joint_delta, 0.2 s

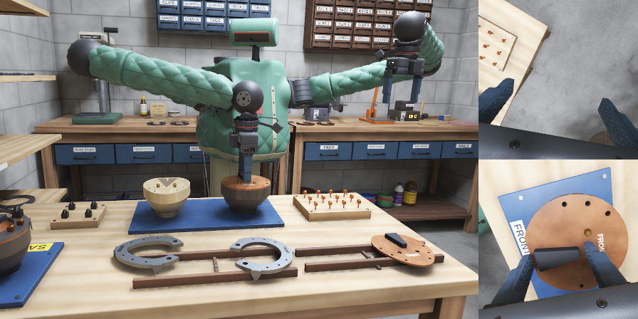R joints 119 62 -122 118 -81 79 -23, 668 -347 936, -1 0 -100, 96 -28 -1, 66. L joints 111 42 -92 104 -72 98 -117, 735 147 1141, 0 0 -100, 0 100 0, 110. Torso joints 571. Base. Camera 1479 -758 1198, -87 42 -24, 43 90 2

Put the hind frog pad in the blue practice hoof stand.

R505487514487516513499500 B500500500
